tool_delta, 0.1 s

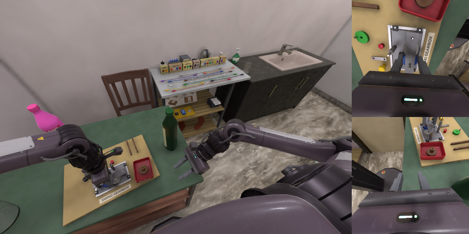R 14 572 216, -70 64 -30, -39 0 92, 40. L -286 600 202, 0 100 0, 48 0 -88, 40. Base. Camera 664, 0 73 68, 100 0 0

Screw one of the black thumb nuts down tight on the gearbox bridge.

R500500500 L499499496 B500500500
